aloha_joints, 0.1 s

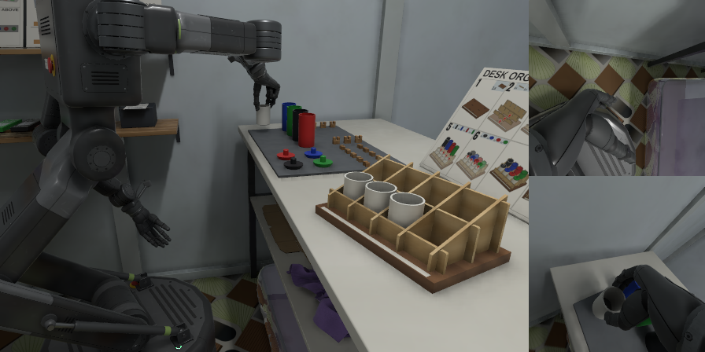R joints 90 6 -96 71 54 -54 69, 609 96 870, 3 17 -99, 98 20 7, 48, tips 15 14 124, 24 77 125, 6 77 125, -10 41 57, -22 41 52. L joints -20 3 4 66 58 -22 50, 219 193 409, 46 -75 -48, -18 -61 77, 96, tips 15 12 123, 21 -106 124, 4 -106 125, -13 -107 122, -28 -104 102. Torso joints 246. Base. Camera -211 -1009 1091, 56 75 -34, 80 -60 -1
[-0.354, 0.059, 0.066, 1.153, 1.018, -0.375, 0.872, 1.00, 0.015, 0.012, 0.123, 0.021, -0.106, 0.124, 0.004, -0.106, 0.125, -0.013, -0.107, 0.122, -0.028, -0.104, 0.102, 1.570, 0.104, -1.672, 1.238, 0.939, -0.950, 1.212, 0.50, 0.015, 0.014, 0.124, 0.024, 0.077, 0.125, 0.006, 0.077, 0.125, -0.010, 0.041, 0.057, -0.022, 0.041, 0.052, 0.246, 0.000, 0.000, 0.000]

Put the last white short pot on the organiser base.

[-0.355, 0.058, 0.067, 1.155, 1.014, -0.376, 0.874, 1.00, 0.015, 0.012, 0.123, 0.021, -0.106, 0.124, 0.004, -0.106, 0.125, -0.013, -0.107, 0.122, -0.028, -0.104, 0.102, 1.631, 0.206, -1.667, 1.390, 0.952, -1.023, 1.279, 0.34, 0.016, 0.027, 0.123, 0.024, 0.070, 0.125, 0.006, 0.071, 0.124, -0.010, 0.042, 0.056, -0.022, 0.042, 0.051, 0.246, 0.000, 0.000, 0.000]
